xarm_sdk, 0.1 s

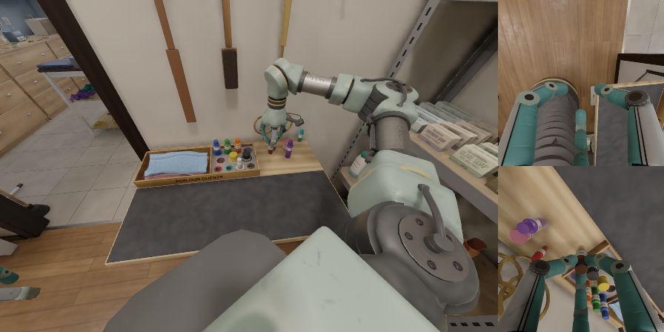R 465 -427 139, 0 0 -100, 14 99 0, 14, tips 0 -14 146, 13 7 146, -13 8 146. L 390 301 145, 18 1 -98, 98 1 18, 48, tips 0 32 147, 27 -16 147, -28 -16 147. Base. Head -36 46. Camera 90 -47 545, 56 -41 -72, -58 -81 0
right.set_servo_cartesian([465.4, -427.2, 139.3, -179.9, 0.1, 171.8])
right.set_gripper_position(82)
right.move_thumb(0.0, -14.2, 145.9)
right.move_index(12.8, 7.4, 146.2)
right.move_middle(-13.5, 7.6, 146.0)
left.set_servo_cartesian([389.6, 300.7, 145.1, 169.7, -0.3, 90.6])
left.set_gripper_position(286)
left.move_thumb(0.0, 31.7, 146.6)
left.move_index(27.4, -15.7, 146.9)
left.move_middle(-28.0, -16.4, 147.1)
base.move(0.0, 0.0, 0.0)
head.move(-35.6, 45.8)

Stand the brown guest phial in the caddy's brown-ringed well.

right.set_servo_cartesian([476.1, -395.2, 138.8, -180.1, 0.1, 171.8])
right.set_gripper_position(0)
right.move_thumb(0.0, -6.0, 141.8)
right.move_index(2.6, 1.1, 140.1)
right.move_middle(-3.5, 1.5, 140.5)
left.set_servo_cartesian([389.6, 300.7, 145.1, 169.7, -0.2, 90.6])
left.set_gripper_position(287)
left.move_thumb(0.0, 31.9, 146.6)
left.move_index(27.4, -15.5, 147.0)
left.move_middle(-27.2, -15.8, 147.0)
base.move(-0.1, -0.1, 0.0)
